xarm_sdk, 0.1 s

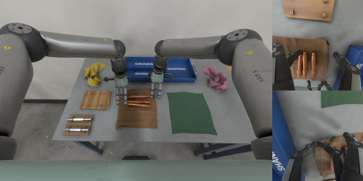R 605 -122 30, -9 6 -99, -100 0 9, 0, tips 0 -10 145, 23 77 145, 0 5 145, -23 77 145. L 559 83 63, 0 0 -100, 100 -1 0, 89, tips 0 54 145, 23 -98 133, 0 -53 147, -23 -101 131. Base. Head 0 54. Camera 130 0 669, 58 0 -82, 0 -100 0
right.set_servo_cartesian([605.0, -122.1, 30.1, 174.7, 3.7, -90.1])
right.set_gripper_position(0)
right.move_thumb(0.0, -10.2, 144.9)
right.move_index(23.0, 76.9, 145.4)
right.move_middle(0.0, 5.1, 145.5)
right.move_ring(-23.0, 77.1, 144.9)
left.set_servo_cartesian([559.0, 83.5, 63.0, -179.8, 0.0, 89.5])
left.set_gripper_position(598)
left.move_thumb(0.0, 53.6, 145.1)
left.move_index(23.0, -97.6, 133.5)
left.move_middle(0.0, -52.8, 146.6)
left.move_ring(-23.0, -100.8, 130.8)
base.move(0.0, 0.0, 0.0)
head.move(0.0, 54.4)

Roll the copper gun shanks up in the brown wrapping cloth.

right.set_servo_cartesian([605.5, -121.7, 30.1, 174.6, 3.1, -90.0])
right.move_thumb(0.0, 4.3, 138.0)
right.move_index(23.0, 77.9, 145.4)
right.move_middle(0.0, -14.8, 135.3)
right.move_ring(-23.0, 77.5, 144.7)
left.set_servo_cartesian([560.2, 86.0, 61.7, -179.8, 0.1, 89.5])
left.set_gripper_position(531)
left.move_thumb(0.0, 47.6, 145.1)
left.move_index(23.0, -102.3, 129.0)
left.move_middle(0.0, -47.8, 146.6)
left.move_ring(-23.0, -102.3, 129.0)
base.move(0.1, 0.0, 0.0)
head.move(-0.2, 54.4)
